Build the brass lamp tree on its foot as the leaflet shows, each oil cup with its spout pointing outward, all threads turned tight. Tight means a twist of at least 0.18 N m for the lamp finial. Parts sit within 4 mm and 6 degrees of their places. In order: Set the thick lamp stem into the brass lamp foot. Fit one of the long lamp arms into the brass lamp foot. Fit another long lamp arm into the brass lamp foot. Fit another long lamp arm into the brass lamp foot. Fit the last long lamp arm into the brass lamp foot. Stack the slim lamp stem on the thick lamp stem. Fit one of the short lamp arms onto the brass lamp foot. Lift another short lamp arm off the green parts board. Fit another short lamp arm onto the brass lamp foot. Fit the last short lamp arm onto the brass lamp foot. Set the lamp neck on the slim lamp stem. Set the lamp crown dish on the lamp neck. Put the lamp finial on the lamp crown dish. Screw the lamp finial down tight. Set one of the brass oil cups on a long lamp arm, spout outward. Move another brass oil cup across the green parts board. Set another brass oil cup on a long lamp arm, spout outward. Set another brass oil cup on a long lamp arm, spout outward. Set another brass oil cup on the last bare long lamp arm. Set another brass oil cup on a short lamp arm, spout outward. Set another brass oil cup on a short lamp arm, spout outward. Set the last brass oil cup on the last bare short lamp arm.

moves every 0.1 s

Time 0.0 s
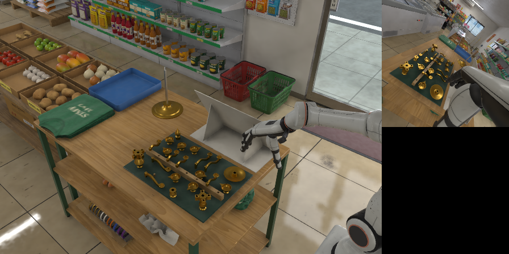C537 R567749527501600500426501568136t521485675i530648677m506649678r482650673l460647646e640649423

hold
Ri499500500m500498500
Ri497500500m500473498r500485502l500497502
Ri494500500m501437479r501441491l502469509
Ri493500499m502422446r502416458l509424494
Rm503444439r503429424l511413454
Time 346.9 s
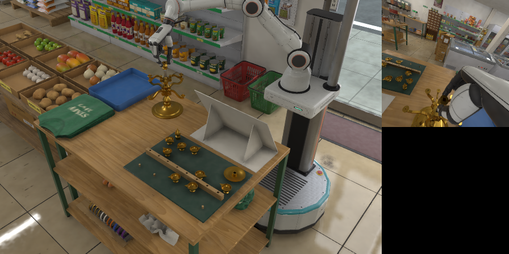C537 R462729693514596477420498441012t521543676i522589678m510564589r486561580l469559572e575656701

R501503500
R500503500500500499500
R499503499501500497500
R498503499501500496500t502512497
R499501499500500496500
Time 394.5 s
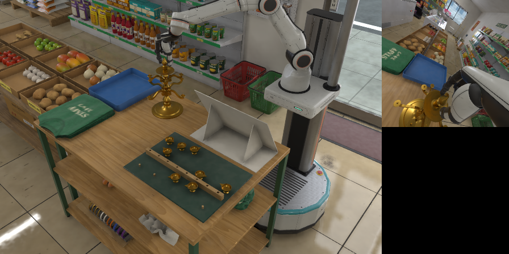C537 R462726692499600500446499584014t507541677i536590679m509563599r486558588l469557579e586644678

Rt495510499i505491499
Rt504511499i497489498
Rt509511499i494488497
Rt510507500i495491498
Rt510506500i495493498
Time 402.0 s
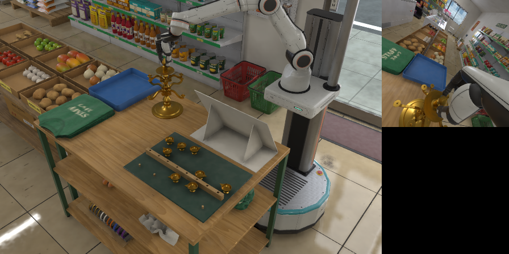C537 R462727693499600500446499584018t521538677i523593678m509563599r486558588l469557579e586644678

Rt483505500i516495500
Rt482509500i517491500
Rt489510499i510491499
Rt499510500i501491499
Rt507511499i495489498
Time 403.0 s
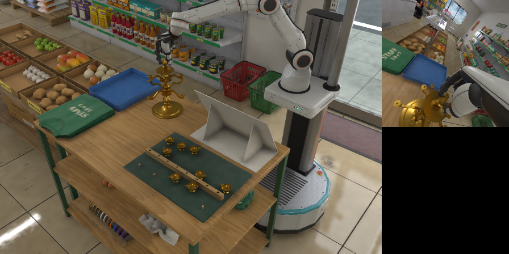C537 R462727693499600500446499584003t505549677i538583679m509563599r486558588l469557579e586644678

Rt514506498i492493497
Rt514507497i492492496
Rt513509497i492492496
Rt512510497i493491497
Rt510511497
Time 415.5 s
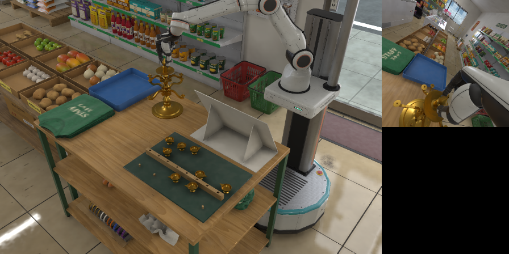C537 R462727693499600500446499584017t521539677i522592678m509563599r486558588l469557579e586644678

Rt488501500i511499500
Rt482506500i516494500
Rt483510500i516491500
Rt491510499i509491499
Rt501511499i500490498
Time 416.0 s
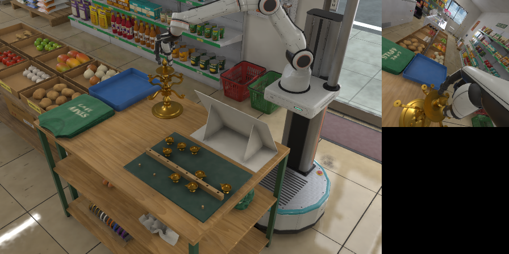C537 R461727693499600500446499584006t500546677i542585678m509563599r486558588l469557579e586644678

Rt508511499i494489498
Rt509510499i493489497
Rt510506500i495493498
Rt511505499i495493497
Rt512505499i494494497
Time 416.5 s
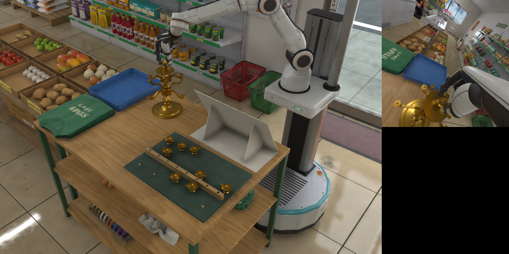C537 R461727693499600500446499584002t504549677i538582678m509563599r486558588l469557579e586644678

Rt513506498i493494497
Rt513506498i492494497
Rt514508498i492493497
Rt513509497i492492497
Rt512510497i494490497
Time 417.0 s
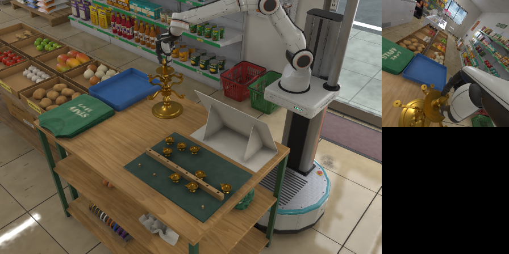C537 R462727693499600500446499584011t515543677i527588679m509563599r486558588l469557579e586644678

Rt510511497i496490497
Rt504498500i498502500
Rt502495500i499505500
Rt499496500i502505500
Rt491499500i508502500
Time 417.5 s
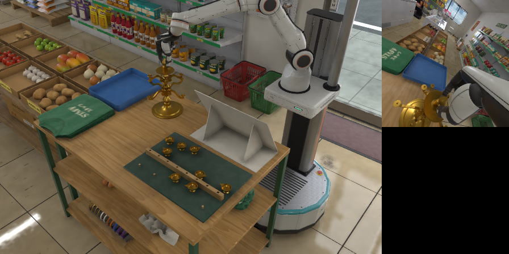C537 R461727693499600500446499584018t521538677i522593678m509563599r486558588l469557579e586644678

Rt484504500i515496500
Rt481509500i517491500
Rt488510499i512490499
Rt497510499i503491499
Rt506511499i496490498
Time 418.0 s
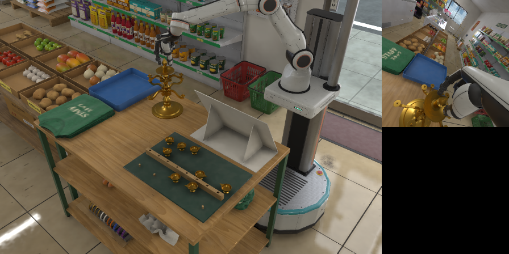C537 R461727693499600500446499584004t501548676i542583678m509563599r486558588l469557579e586644678

Rt509511499i493489497
Rt510507500i495492498
Rt510506500i495493498
Rt511505499i494493497
Rt512505499i493494497
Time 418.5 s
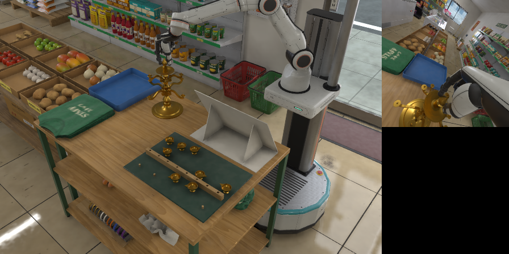C537 R461727693499600500446499584003t505549677i537583679m509563599r486558588l469557579e586644678

Rt513506498i492494497
Rt514507498i492493497
Rt514508497i492492496
Rt513510497i493490497
Ri495490497
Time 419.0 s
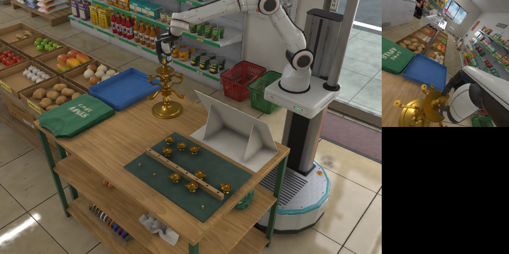C537 R462727693499600500446499584012t517542677i525589678m509563599r486558588l469557579e586644678

Rt504499500i496501500
Rt502496500i499504500
Rt501495500i501505500
Rt495497500i506503500
Rt487502500i513499500
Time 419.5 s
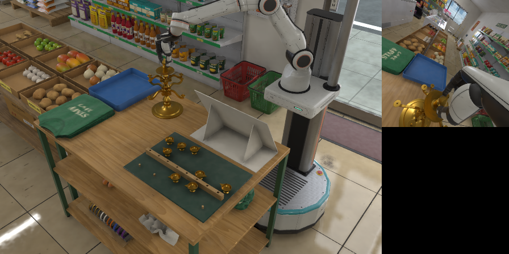C537 R461727692499600500446499584019t520538677i524593679m509563599r486558588l469557579e586644678

R502500500t482507500i517493500
Rt484510500i515491500
Rt492510499i506490499
Rt502511499i498490498
Rt509512499i494488497
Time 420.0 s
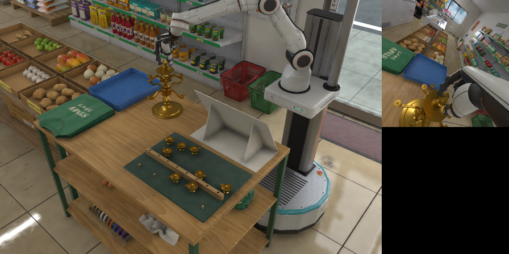C537 R462727692499600500446499584001t501550677i541582678m509563599r486558588l469557579e586644678

Rt510507500i494491498
Rt510506500i495493498
Rt510505499i494493497
Rt511505499i493493497
Rt512505498i492494497
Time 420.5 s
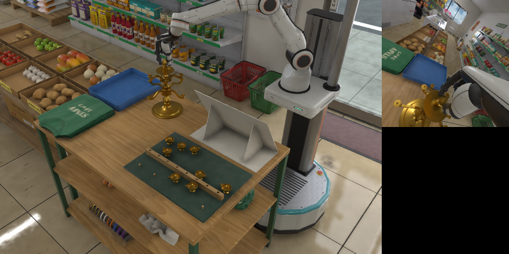C537 R462727693499600500446499584004t506548677i537584679m509563599r486558588l469557579e586644678

Rt513506498i491493497
Rt514508497i492492496
Rt513509497i493491496
Rt511511497i495490497
Rt505499500i496500500
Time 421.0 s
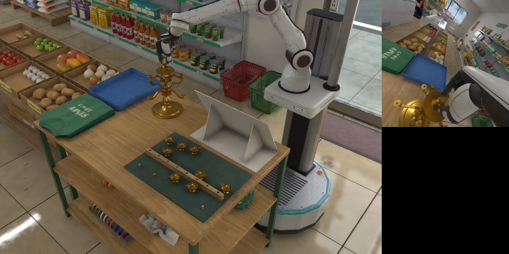C537 R462728693499600500446499584012t519542677i524589678m509563599r486558588l469557579e586644678

Rt503497500i498503500
Rt502495500i500504500
Rt498496500i503503500
Rt490500500i510500500
Rt483505500i516495500
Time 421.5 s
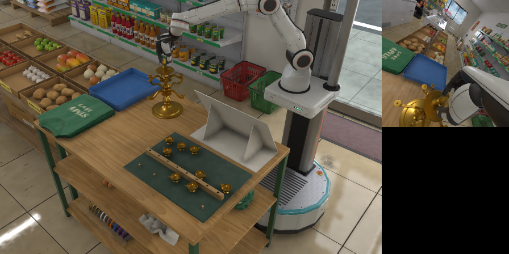C537 R462727692499600500446499584019t518538677i526593679m509563599r486558588l469557579e586644678

Rt482510500i517491500
Rt489510499i510491499
Rt499510499i501490498
Rt507511499i495489497
Rt509511499i493489497
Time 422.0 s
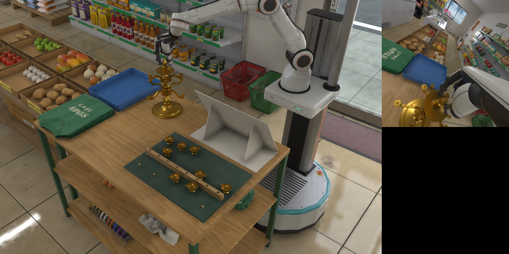C537 R462727692499600500446499584001t503550677i541581678m509563599r486558588l469557579e586644678

Rt509506500i494492498
Rt510505500i495493498
Rt511505499i494493497
Rt512505499i493494497
Rt513506498i491494497
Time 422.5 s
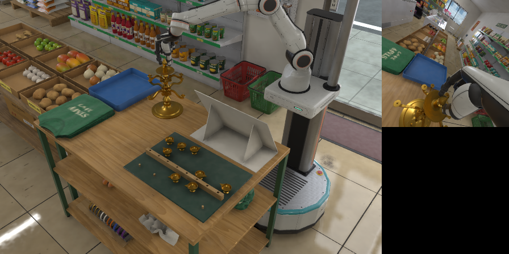C537 R461727693499600500446499584005t507547677i536585679m509563599r486558588l469557579e586644678

Rt514507498i491493497
Rt514508497i492491497
Rt512510497i494490497
hold
Rt503498500i497502500
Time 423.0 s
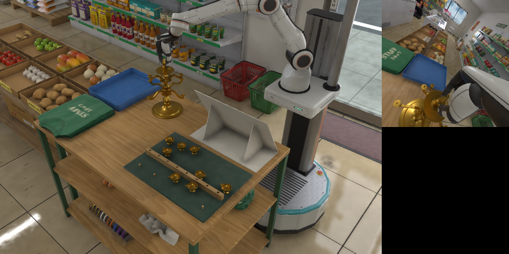C537 R462727693499600500446499584012t520542677i523589679m509563599r486558588l469557579e586644678

Rt501495500i499505500
Rt500495500i501504500
Rt493498499i507502499
Rt486503500i514497500
Rt482508500i517493500
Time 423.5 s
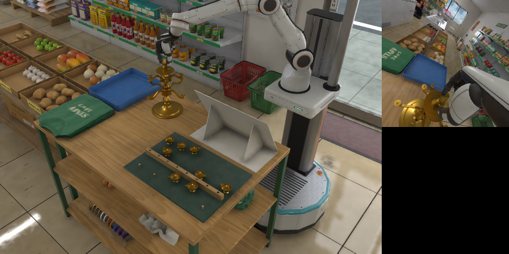C537 R462727692499600500446499584018t514538677i530593678m509563599r486558588l469557579e586644678

Rt486510500i513491500
Rt495510499i505491499
Rt504511499i497489498
Rt509511499i494488497
Rt509507500i494492498
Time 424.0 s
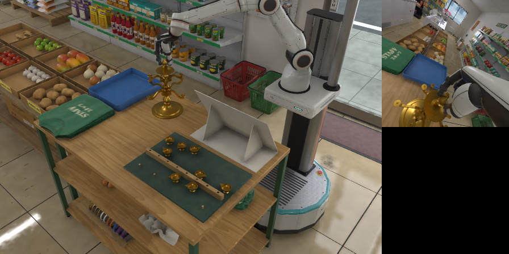C537 R462727692499600500446499584000t503550677i540581678m509563599r486558588l469557579e586644678

Rt509506500
Rt511505499i494493497
Rt512505499i493494497
Rt513505498i492494496
Rt513506498i491493497
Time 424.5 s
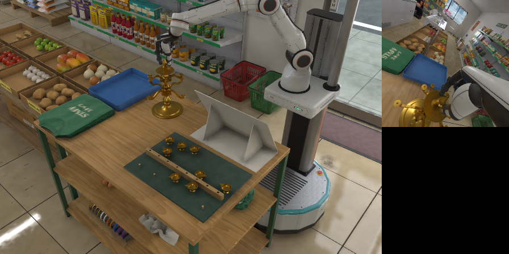C537 R461727693499600500446499584007t509546677i534585679m509563599r486558588l469557579e586644678

Rt514508498i492492497
Rt513509497i493491497
Rt512510497i495490497
Rt506499500i496501500
Rt504496500i498504500
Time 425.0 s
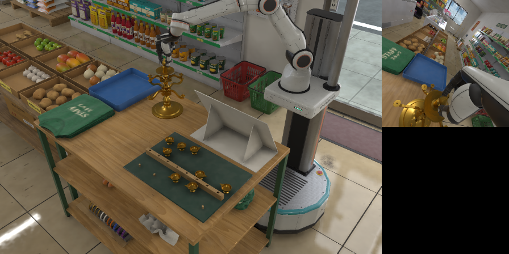C537 R461727693499600500446499584013t519542677i523589679m509563599r486558588l469557579e586644678

Rt502495500i499505500
Rt497497500i504503500
Rt488501500i511499500
Rt482506500i516494500
Rt483510500i516491500
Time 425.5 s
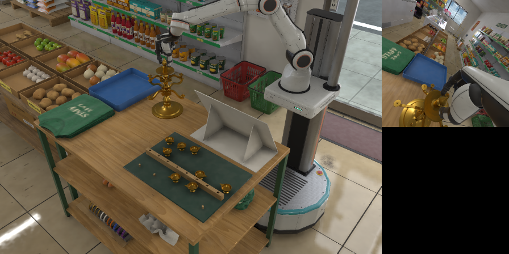C537 R462727692499600500446499584016t510540677i533591679m509563599r486558588l469557579e586644678

Rt491510499i508491499
Rt501511499i500490498
Rt508511499i494488497
Rt509510499i494489497
Rt510506500i495492498
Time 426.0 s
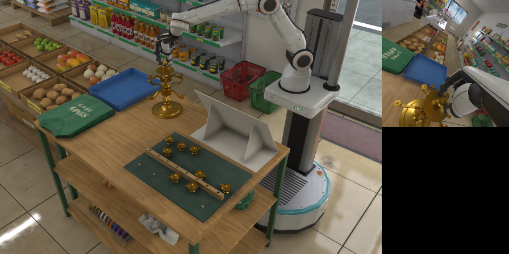C537 R462727692499600500446499584000t503551677i540581678m509563599r486558588l469557579e586644678

Rt510505500i494493498
Rt512505499i493494497
Rt513504499i492494497
Rt515505498i492493496
Rt516506498i492493497
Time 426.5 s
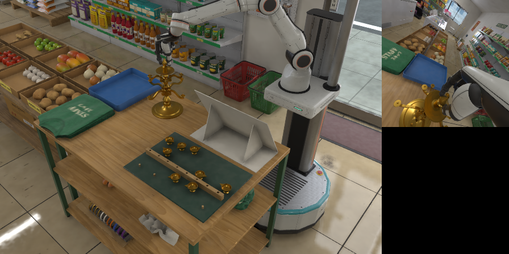C537 R461727692499600500446499584006t507547676i533586679m509563599r486558588l469557579e586644678

Rt516508498i492492497
Rt516509498i494491497
Ri496490497
Rt510505499i498493498
Rt509498500i499501499
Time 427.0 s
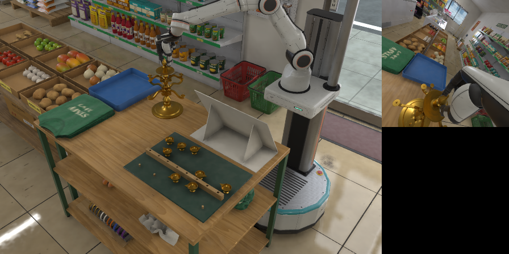C537 R462728693499600500446499584010t514544676i523588678m509563598r486558588l469557579e586644678

Rt508493501i499506500
hold
hold
Ri500501500
hold
R501500500
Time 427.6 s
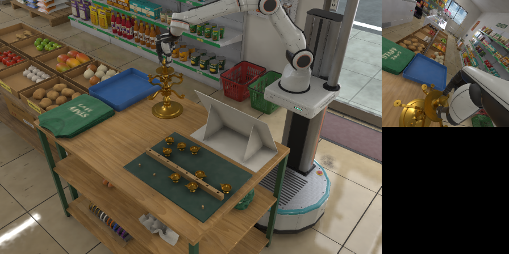C537 R462727692499600500446499584020t522537677i522594678m509563599r486558588l469557579e586644678

Rt500501500i499501500m500500503r500500502l500499501
Rr500498504l500500502
Rm500500503r500498504l500500502
Rt500499500i500503501m500500503r500499502
Rt499487502i500515503m499500517r500500501
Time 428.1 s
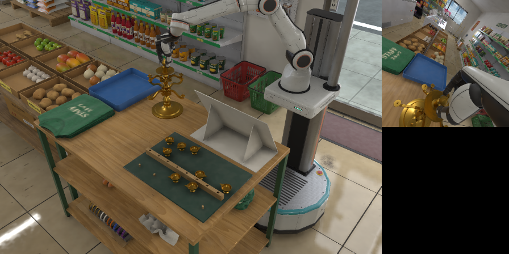C537 R461728692499600500446499584021t522537677i522597679m509562603r486556592l469557581e586644678

Rt499469502i502528503m498511545l501499501
Rt500460500i506537500m496549568r500501501
Rt501461497i507529498m500575557l501499502
Ri509520497m501571528r500501501
Rt500487497i507514496m503541505l500500502
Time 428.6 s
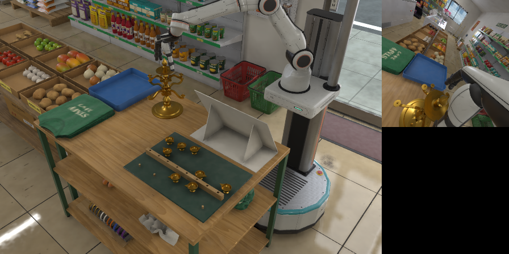C537 R461728692499600500446499584131t522488676i531642679m508638679r486557594l470556583e586644678

Rm502518499l500499501
hold
Rt500499500
hold
R502498500500497500500t500509501i500501499m500496500
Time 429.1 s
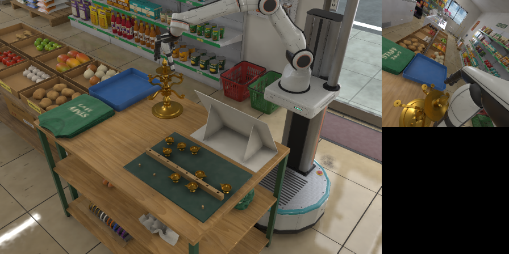C537 R461728692499600500446499584136t521484675i533642679m509649678r486557594l470555584e586644678

R502497500500486500500t500515501i500495499m500490500
R501496501500475500500t500512501i500493499m500487500
R501496501500471500500t500511500m500487500
R502497501500470500500t500512500i501493499m500487500
R502498501500470501500t500513500i501489500m500488500
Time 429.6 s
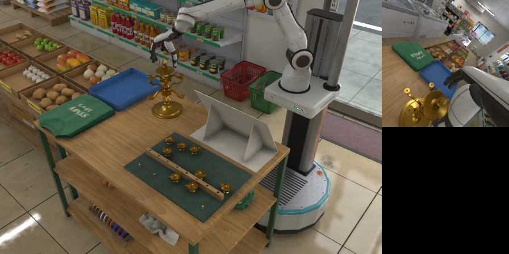C537 R462727692501600501413501549103t522506677i534631678m509630678r486557594l470555584e593639681

R502499500499471501500t500513500i500489500m500488500
R501499500499474501500t500512500i500489500m500488500
R501499501499476501500t500510500i500489500m500488500
R501498501498477501500t500509500i500489500m500488500
R501498501498476501500t500509500i500488500m500488500
